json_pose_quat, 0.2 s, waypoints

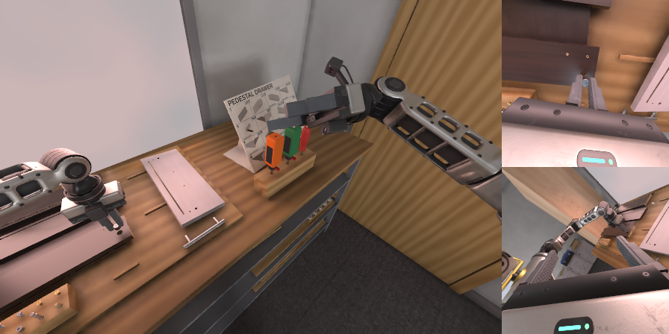R 429 -93 380, -15 98 -8, 77 7 -64, 110. L 450 331 78, -1 0 -100, 45 -89 0, 13. Base. Camera 124 -9 541, 75 -8 -66, -10 -99 0
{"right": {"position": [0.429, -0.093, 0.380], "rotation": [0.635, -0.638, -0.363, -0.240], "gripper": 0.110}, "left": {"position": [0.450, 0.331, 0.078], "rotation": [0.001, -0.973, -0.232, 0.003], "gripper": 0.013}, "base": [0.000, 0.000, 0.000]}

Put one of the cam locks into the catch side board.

{"left": {"position": [0.449, 0.333, 0.067], "gripper": 0.000}}
